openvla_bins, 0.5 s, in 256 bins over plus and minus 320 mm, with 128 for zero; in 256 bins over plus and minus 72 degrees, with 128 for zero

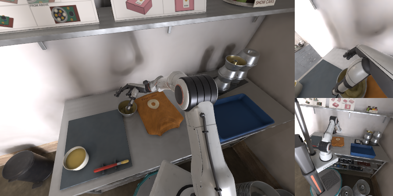R -172 20 841, -64 76 10, -62 -59 52, 135, tips 21 -12 176, 34 145 178, 9 145 178, -14 57 94, -31 55 85. Base. Head 26 50. Camera 1645, 0 -64 -77

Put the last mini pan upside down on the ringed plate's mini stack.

130 130 129 155 141 103 176 128 136 128 128 120 128 128 120 128 128 128 128 128 128 128 128 128 128 128 128
